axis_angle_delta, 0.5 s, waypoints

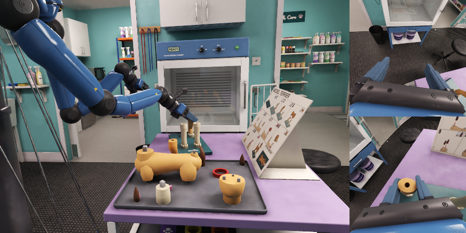R 690 151 114, 75 16 -64, 21 -98 0, 42. L 491 405 227, 53 55 -65, 72 -69 0, 94. Base. Camera 286 -963 393, 26 94 -22, 96 -28 -4

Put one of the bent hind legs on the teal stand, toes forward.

right position: 0.0 -0.1 -0.2; rotation: -0.35 0.88 -0.31 0.1; gripper: 5.5
left position: 0.0 0.0 0.0
base: 0.0 0.0 0.0
